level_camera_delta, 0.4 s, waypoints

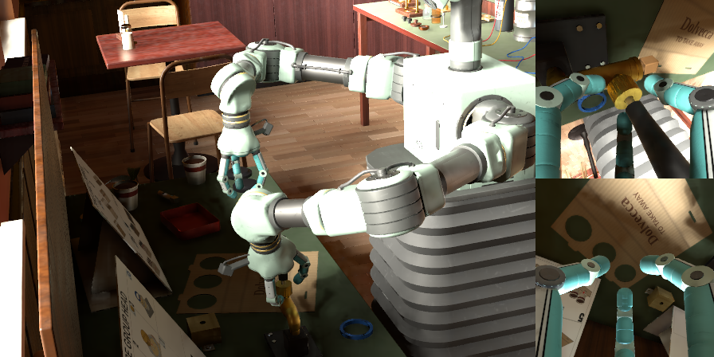R -107 727 1751, 0 100 1, 25 1 -97, 36, tips 0 -26 146, 23 13 147, -23 13 147. L -28 822 1475, 14 87 48, -71 -25 66, 46, tips 0 31 147, 27 -15 146, -26 -16 147. Base. Camera 952, -3 37 93, 100 7 0

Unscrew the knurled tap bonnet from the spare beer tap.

R499499500500500500501t500500500i500500500m500500500 L496508505500601500500i500500500m500500500 B500500500
